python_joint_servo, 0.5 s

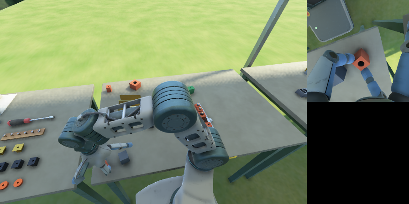R joints 30 -112 25 93 6 65 53, 282 305 46, 3 -7 -100, 92 40 0, 28, tips 0 -23 158, 124 0 138, 0 23 158, -124 0 138. Torso joints 529. Base. Camera 19 147 653, 69 -14 -71, -20 -98 0
arm.servo_j([0.526, -1.947, 0.443, 1.626, 0.104, 1.139, 0.917])
arm.gripper.move(0.028)
arm.move_thumb(0.000, -0.023, 0.158)
arm.move_index(0.124, 0.000, 0.138)
arm.move_middle(0.000, 0.023, 0.158)
arm.move_ring(-0.124, 0.000, 0.138)
torso.move(0.529)
base.move(0.000, 0.000, 0.000)

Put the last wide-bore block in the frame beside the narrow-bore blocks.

arm.servo_j([0.519, -1.941, 0.405, 1.618, 0.114, 1.185, 0.911])
arm.gripper.move(0.009)
arm.move_thumb(0.000, -0.010, 0.152)
arm.move_index(0.115, 0.000, 0.145)
arm.move_middle(0.000, 0.006, 0.149)
arm.move_ring(-0.115, 0.000, 0.146)
